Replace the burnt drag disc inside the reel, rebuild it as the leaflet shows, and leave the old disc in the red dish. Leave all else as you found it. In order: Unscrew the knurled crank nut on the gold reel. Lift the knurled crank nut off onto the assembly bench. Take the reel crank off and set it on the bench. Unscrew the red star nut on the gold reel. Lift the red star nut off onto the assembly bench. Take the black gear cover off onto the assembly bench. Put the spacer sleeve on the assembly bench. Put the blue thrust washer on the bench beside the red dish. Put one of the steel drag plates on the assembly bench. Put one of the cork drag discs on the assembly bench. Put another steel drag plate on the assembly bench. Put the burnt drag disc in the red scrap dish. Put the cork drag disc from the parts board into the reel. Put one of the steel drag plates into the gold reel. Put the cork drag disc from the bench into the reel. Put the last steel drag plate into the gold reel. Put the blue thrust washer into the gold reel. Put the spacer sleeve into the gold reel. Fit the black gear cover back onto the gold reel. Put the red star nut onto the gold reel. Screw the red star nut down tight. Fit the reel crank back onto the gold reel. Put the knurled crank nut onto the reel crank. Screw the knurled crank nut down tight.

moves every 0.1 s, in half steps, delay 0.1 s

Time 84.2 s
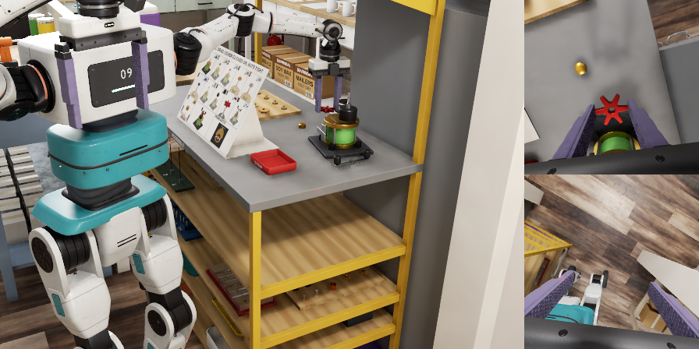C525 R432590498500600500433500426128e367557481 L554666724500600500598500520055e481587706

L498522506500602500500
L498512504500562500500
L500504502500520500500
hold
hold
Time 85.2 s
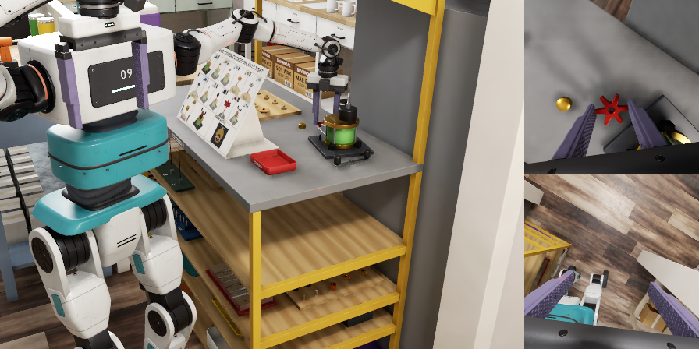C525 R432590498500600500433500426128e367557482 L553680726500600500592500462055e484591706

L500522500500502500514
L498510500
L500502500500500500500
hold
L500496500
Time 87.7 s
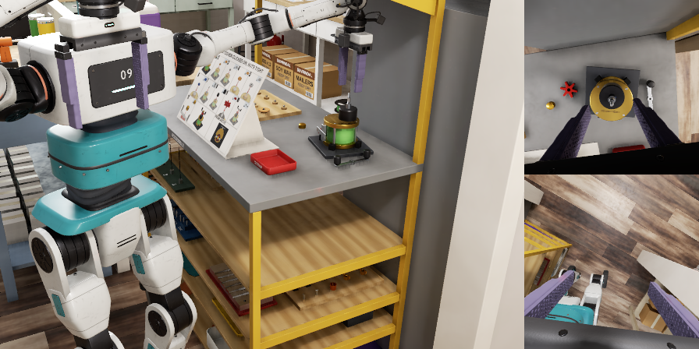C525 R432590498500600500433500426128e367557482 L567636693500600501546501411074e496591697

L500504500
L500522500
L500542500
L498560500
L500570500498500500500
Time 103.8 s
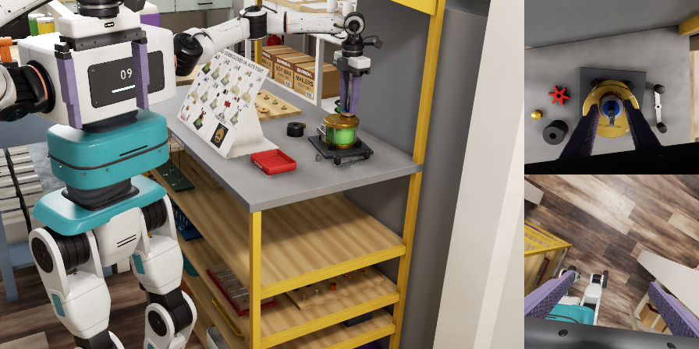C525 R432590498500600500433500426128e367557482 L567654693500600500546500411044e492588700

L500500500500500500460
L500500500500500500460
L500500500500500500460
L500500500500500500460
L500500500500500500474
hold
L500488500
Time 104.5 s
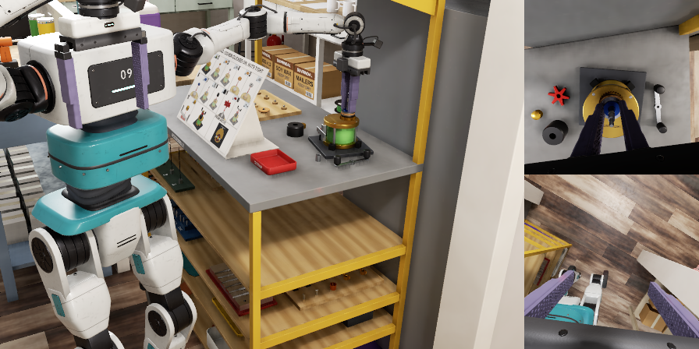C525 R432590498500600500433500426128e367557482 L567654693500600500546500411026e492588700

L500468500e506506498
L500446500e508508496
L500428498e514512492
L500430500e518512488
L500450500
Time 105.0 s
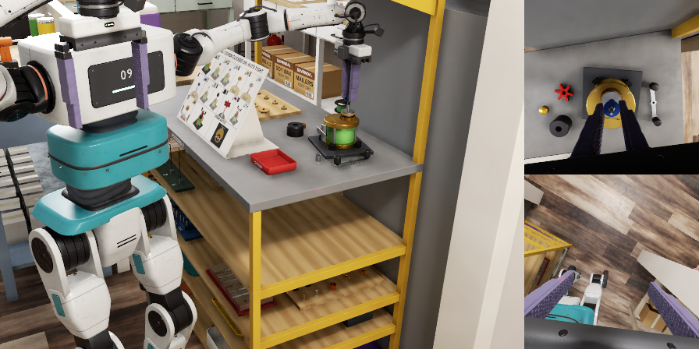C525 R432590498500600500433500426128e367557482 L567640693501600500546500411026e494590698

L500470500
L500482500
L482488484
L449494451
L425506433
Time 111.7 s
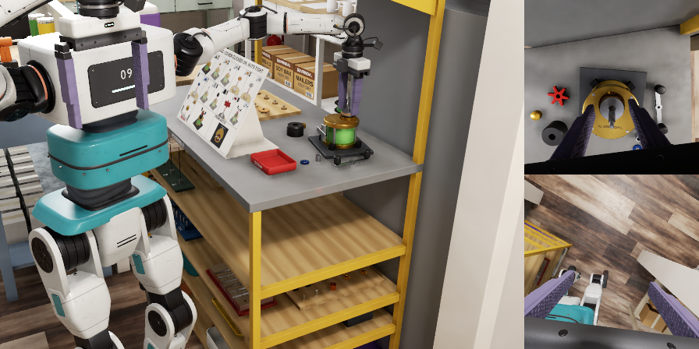C525 R432590498500600500433500426128e367557482 L567655693500600500546500411058e492588700

L500500500500500500460
L500500500500500500490
L500500500500500500490
L500500500500500500490
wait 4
L500476500
L500452500
L500430500
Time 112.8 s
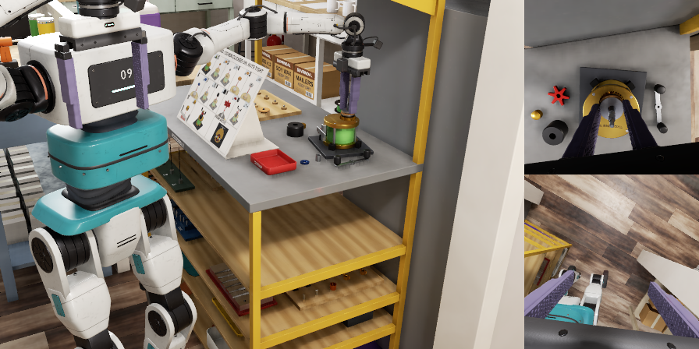C525 R432590498500600500433500426128e367557482 L567653693500600500546500411039e492588700

L500422498
L500436500e518516488
L500458500
L500476500
L496486492
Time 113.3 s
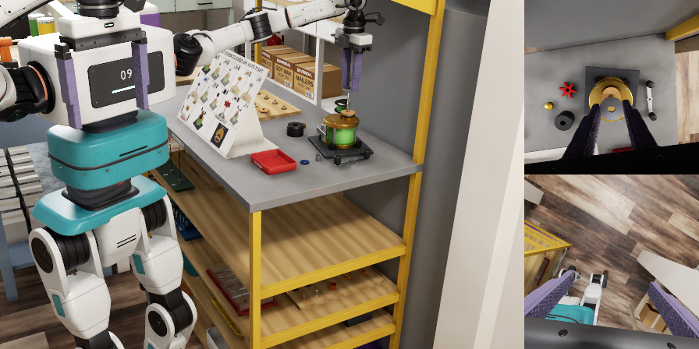C525 R432590498500600500433500426128e367557482 L567635693500600500546500411039e496590697

L481492454
L463500414
L453514399
L453530399
L459552410
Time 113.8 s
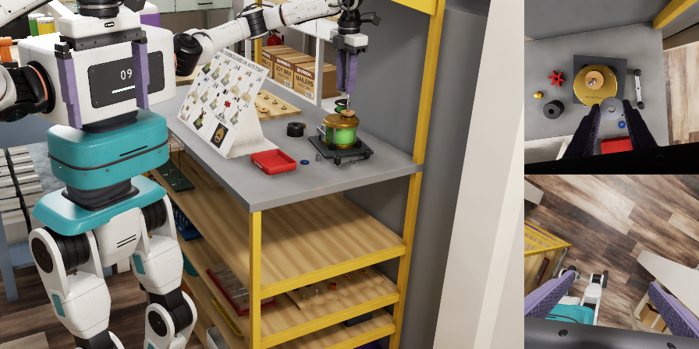C525 R432590497500600500433500426128e367557482 L560635678501600501546501411039e491587700

L463572420
L465584426
L467590430
L469592432
L473588436
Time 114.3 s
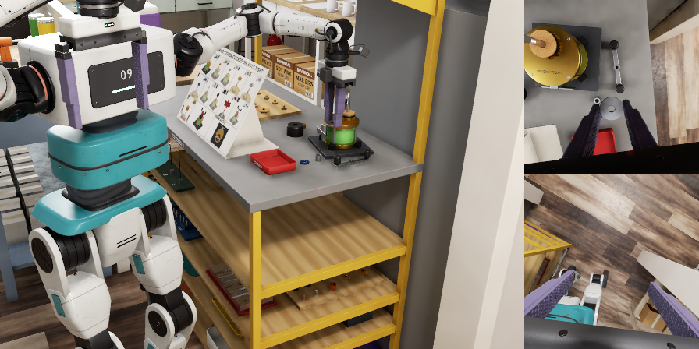C525 R432590498500600500433500426128e367557482 L549657654500600501546501411039e491587700

L479568450
L484546466
L490524484
hold
hold
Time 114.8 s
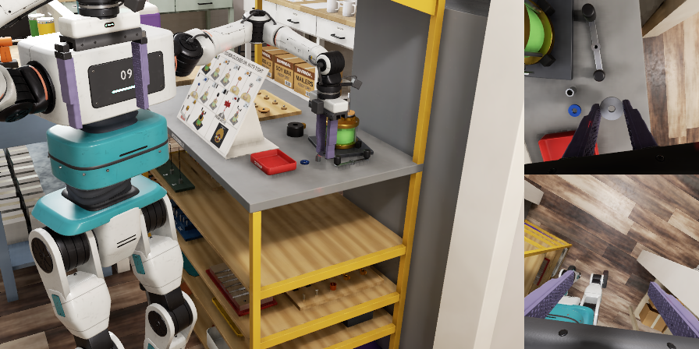C525 R432590498500600500433500426128e367557482 L545671644500600500546500411039e494590698

hold
L500520500
L500542500
L500554500
L502550500
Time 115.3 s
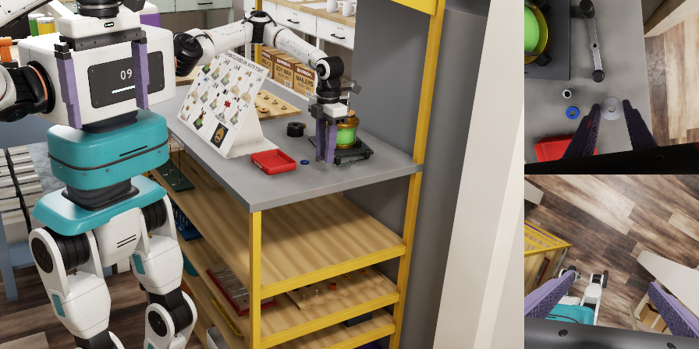C525 R432590498500600500433500426128e367557482 L545675644500600500546500411039e495591698

L500538500
L500522500500500500519
L500510500
hold
L500500500
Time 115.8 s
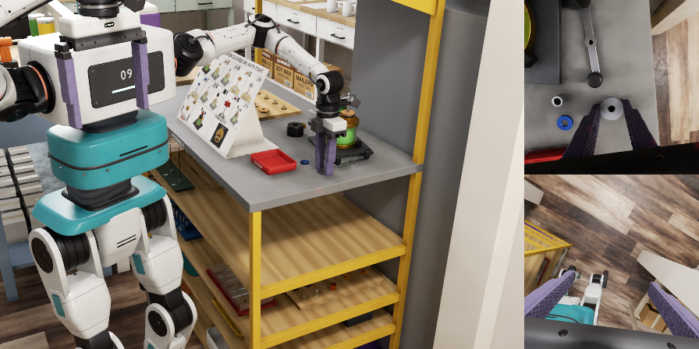C525 R432590498500600500433500426128e367557482 L545684644500600500546500411039e497593696

hold
hold
L500496500
L500480500
L500460500
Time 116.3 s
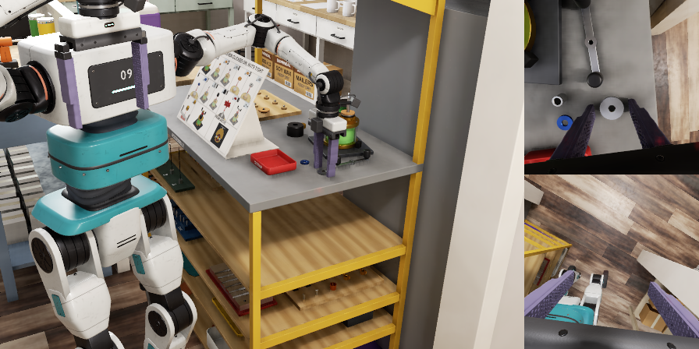C525 R432590498500600500433500426128e367557482 L545683644500600500546500411058e497592697

L500436500
L502416504500500500503
L512416524e482488514
L521422546e480494516
L523424554e482488512
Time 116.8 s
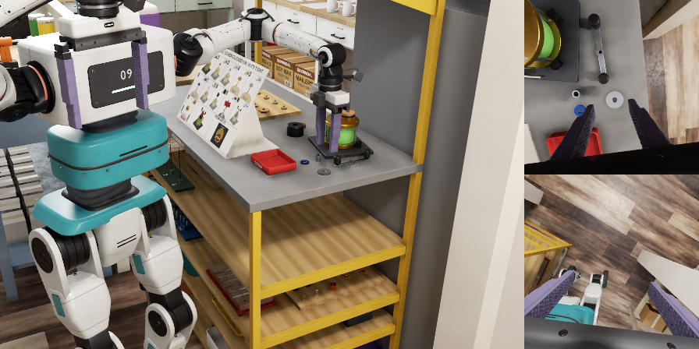C525 R432590498500600500433500426128e367557482 L547662649500600500546500411061e492589700

L523422554e488492508
L523420550e494498504
L523418552
L525428558
L531440566
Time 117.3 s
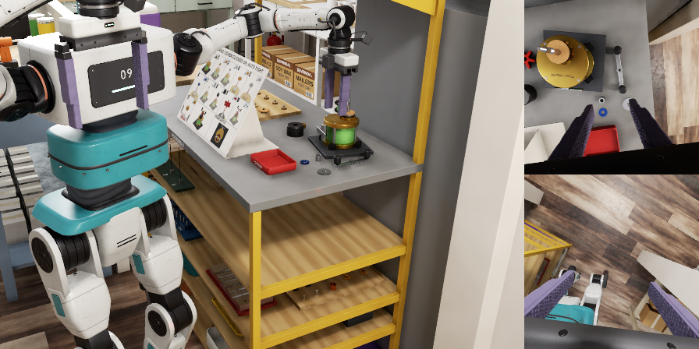C525 R432590498500600500433500426128e367557482 L554639665500600500546500411061e490587701

L535464576
L539486584
L541500586
L539506582
L529508566
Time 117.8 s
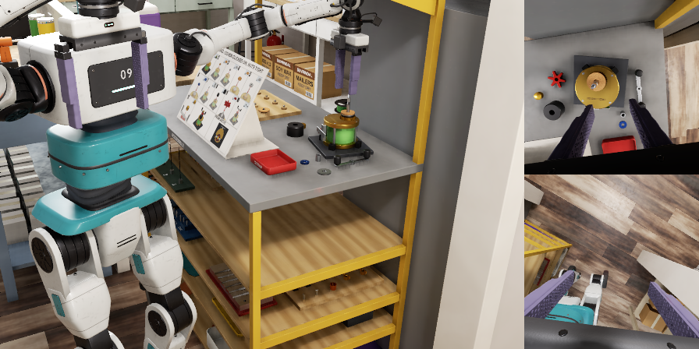C525 R432590498500600500433500426128e367557482 L564635687499600499546499411061e493589699

L521506546
L512502524
hold
hold
L500518500
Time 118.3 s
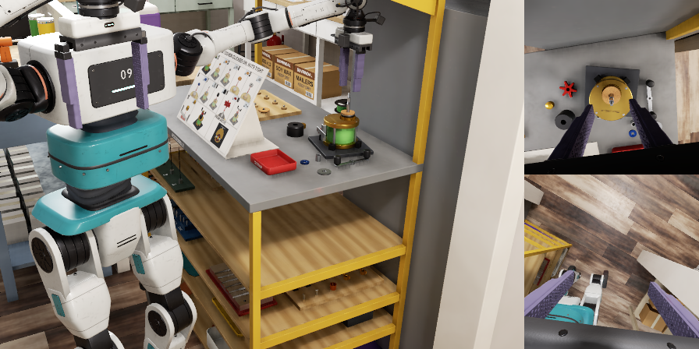C525 R432590498500600500433500426128e367557482 L567636693500600500546500411061e495590698

L502538500
L502556500
L500568500
L500560500
L500546500
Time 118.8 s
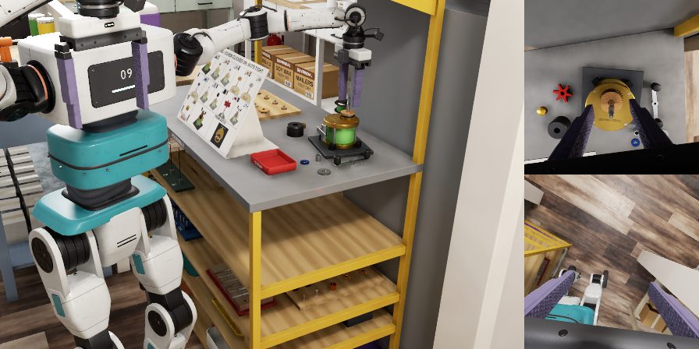C525 R432590498500600500433500426128e367557482 L567649693500600500546501411061e493588699

L500530500
L500520500
hold
hold
L500500500
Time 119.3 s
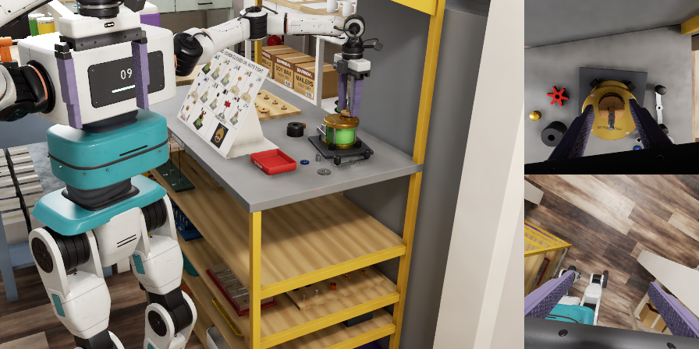C525 R432590498500600500433500426128e367557482 L567655693500600500546500411061e492588700

L500500500500500500460
L500500500500500500460
L500500500500500500460
hold
L500500500500500500460
L500500500500500500460
L500500500500500500490
L500500500500500500490
L500490500500500500490
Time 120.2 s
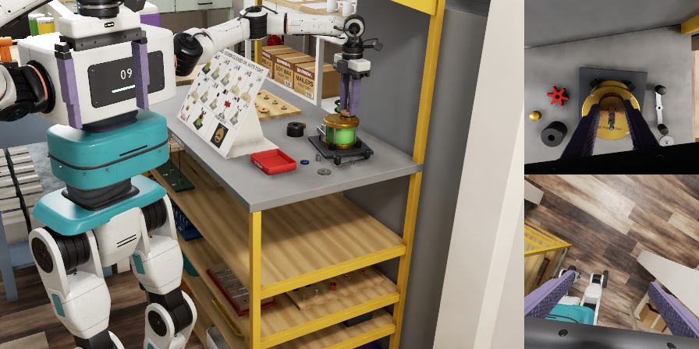C525 R432590498500600500433500426128e367557482 L567656693500600500546500411042e492588700

L500470500
L500446500
L500426500e510512494
L500426500
L500442500
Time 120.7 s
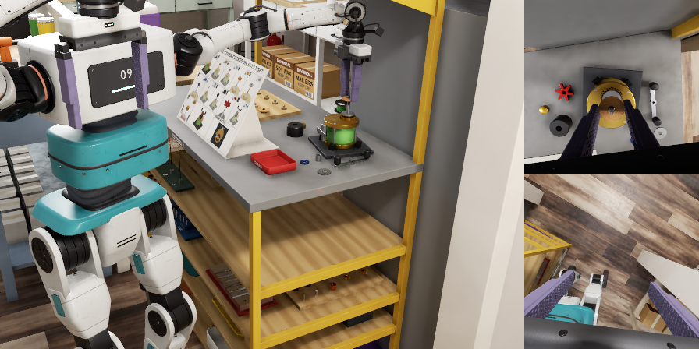C525 R432590498500600500433500426128e367557482 L567640693500600500546500411042e494589699

L498462500
L500474500
L482482494
L444492479
L414502471
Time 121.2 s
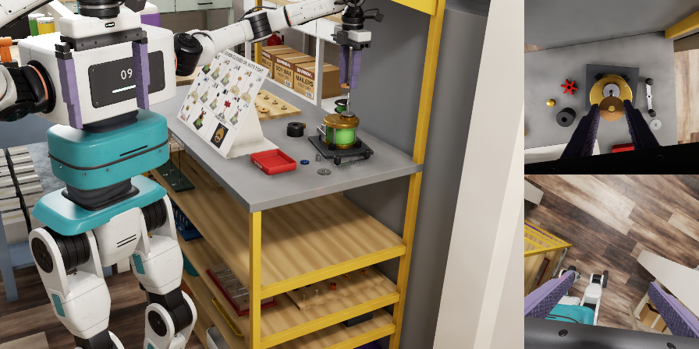C525 R432590498500600500433500426128e367557482 L562633691500600501546501411042e490586701

L404512467498500500500
L414534469
L432562475e438494525
L450582483e456504518
L462592488
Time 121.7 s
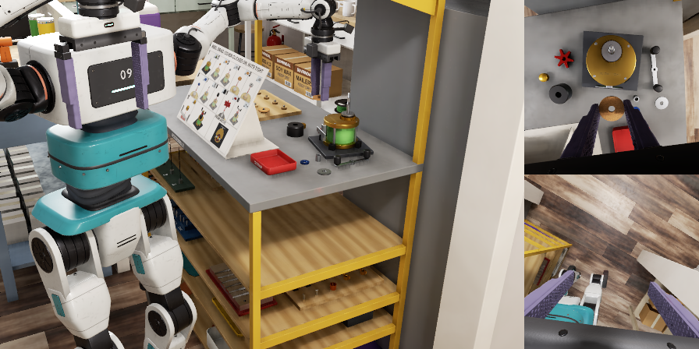C525 R432590498500600500433500426128e367557482 L541646684501600501546501411042e470581710

L470594490
L474594490
L478582492
L484560496
L490534498
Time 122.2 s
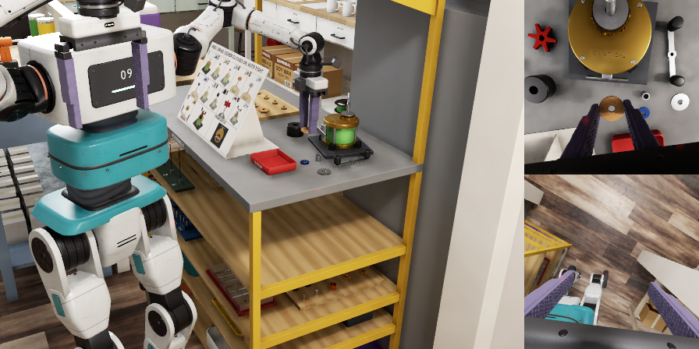C525 R432590498500600500433500426128e367557482 L535668682500600501546501411042e468581711

L496512498
L498502500
hold
L500500500
L502510500
L502532500e508512500
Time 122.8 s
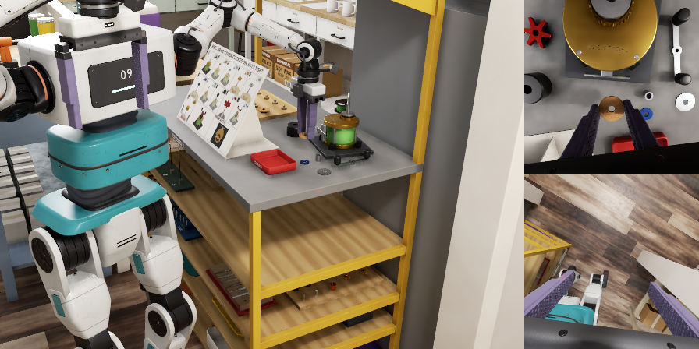C525 R432590498500600500433500426128e367557482 L534671682500600500546500411042e468581711

L500548500
L500552500
L500546500
L500530500
L500516502500500500518
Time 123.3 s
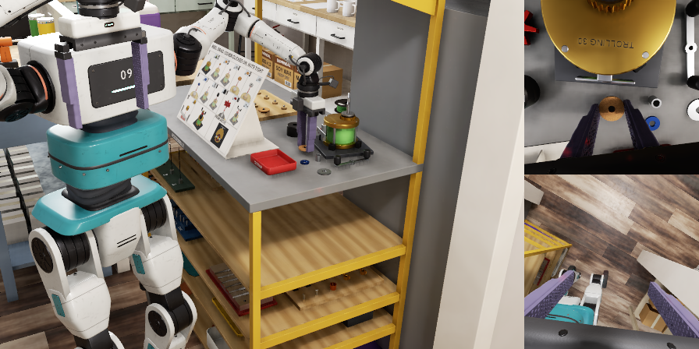C525 R432590498500600500433500426128e367557482 L534682682500600500546500411042e472583710

hold
hold
hold
hold
hold
L500490500
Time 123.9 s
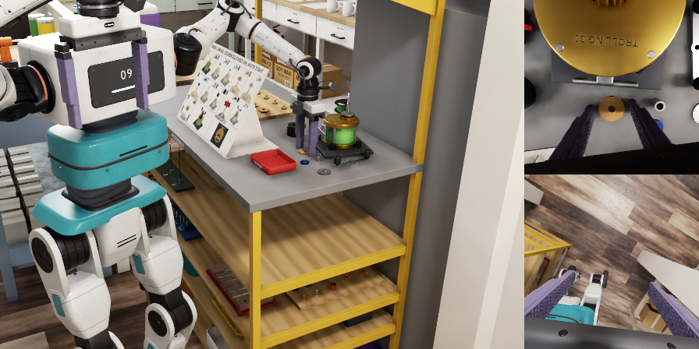C525 R432590498500600500433500426128e367557482 L534684682500600500546500411060e473583710

L500470500
L500446500
L500422500e474492508
L506408500e480496506
L518406506e492496502
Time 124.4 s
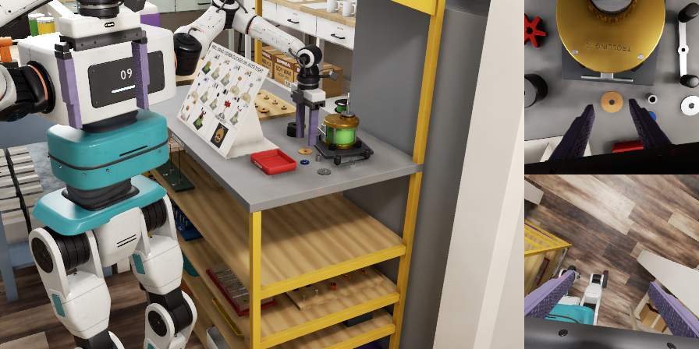C525 R432590498500600500433500426128e367557482 L534670682500600500546500411060e467581711

L524406508
L524406508
L524406508
L530408508
L546426515
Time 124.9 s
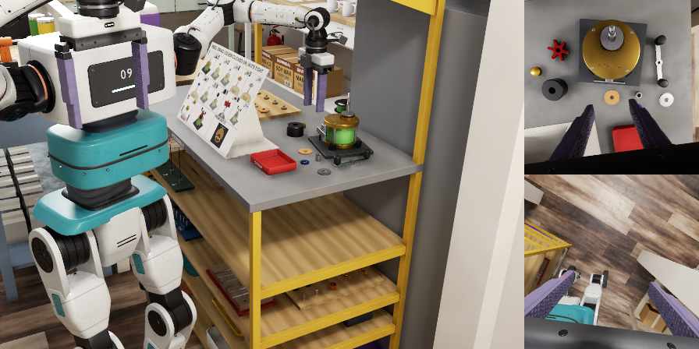C525 R432590498500600500433500426128e367557482 L540643684500600500546500411060e471580710

L570454523
L588480529e576532469
L592500531
L580508527
L560508521
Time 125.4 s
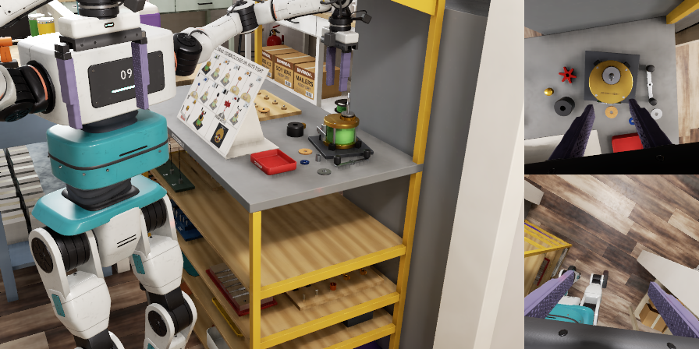C525 R432590498500600500433500426128e367557482 L559634690500600499546500411060e487585703

L536506512
hold
L504502502
hold
L502502500
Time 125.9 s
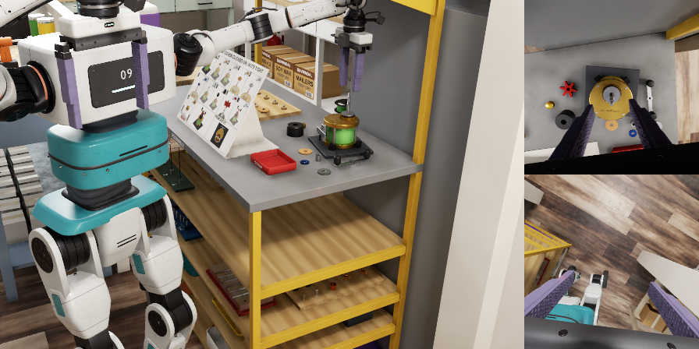C525 R432590498500600500433500426128e367557482 L567635693500600500546500411060e495590698

hold
L500504500
L500518500
L500536500
L500558500
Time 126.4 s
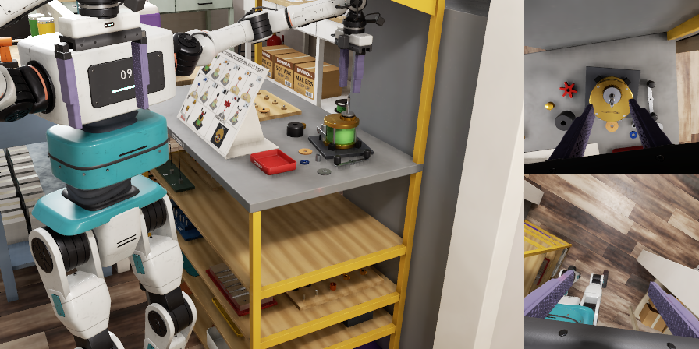C525 R432590498500600500433500426128e367557482 L567637693500600500546500411060e495590698

L500570500
L500564500
L500548500
L500532500
L500520500
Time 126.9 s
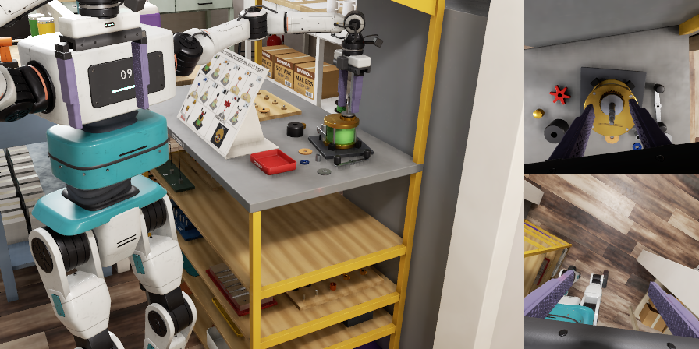C525 R432590498500600500433500426128e367557482 L567654693500600500546501411060e492588700

L500510500
hold
hold
L500500500500500500460
L500500500500500500460
L500500500500500500460
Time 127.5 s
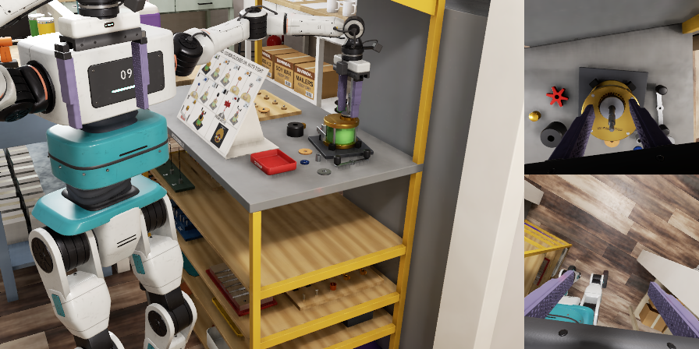C525 R432590498500600500433500426128e367557482 L567656693500600500546500411060e492588700

L500500500500500500460
L500500500500500500490
L502500500500500500490
L502496500500500500490
L500478500
L500456500
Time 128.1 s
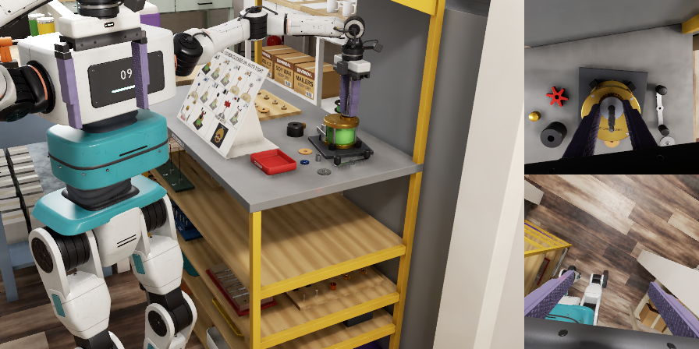C525 R432590498500600500433500426128e367557482 L567656693500600500546500411039e492588700

L500432500
L500418500
L498430500
L500452500
L500468500
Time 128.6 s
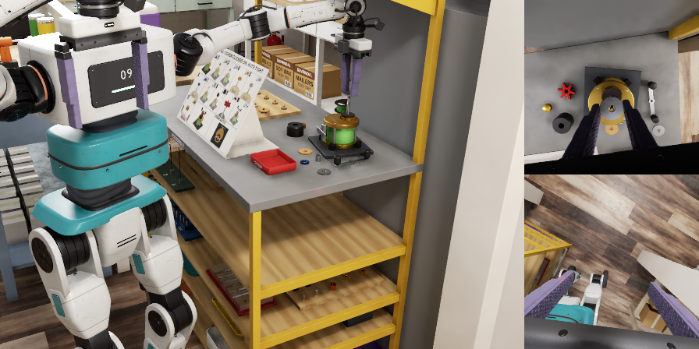C525 R432590498500600500433500426128e367557482 L567639693500600500546500411039e494589699

L494478500500498500500
L460488508500492500500e456472530
L418496517500482500500e411454555
L398508521498472500500
L398524519496468500500
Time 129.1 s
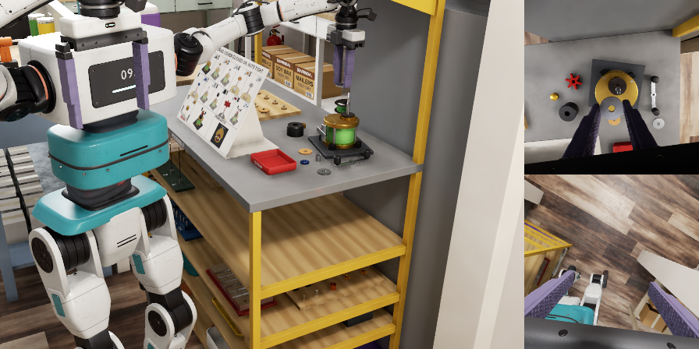C525 R432590497500600500433500426128e367557482 L558633695501600502552501415039e485584704

L412550515498466502500
L428572511498464504500
L442586509498464502500
L450592509498466500500e454508511
L452592507498466500500e462512510
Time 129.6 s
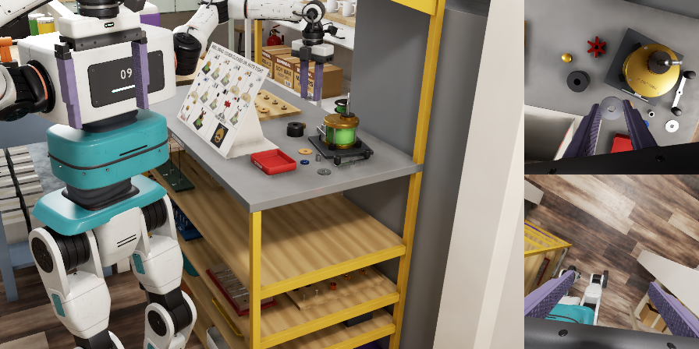C525 R432590498500600500433500426128e367557482 L536649699500600501577500436039e462579712

L456588508500466500500
L466570506500472500500
L478546504500480500500
L488522502500488500500
L496506502
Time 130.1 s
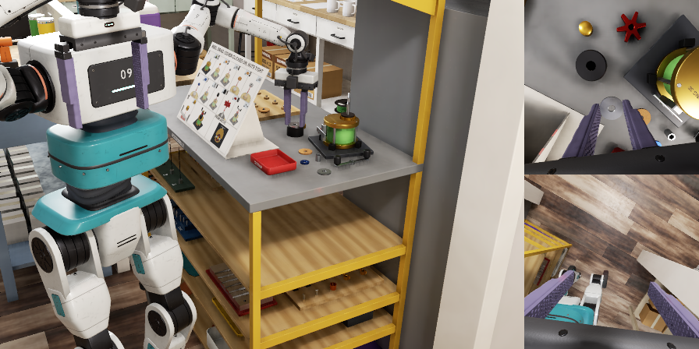C525 R432590498500600500433500426128e367557482 L526670701500600500592500460039e455580714

hold
hold
L500522500
L500544500
L502552500
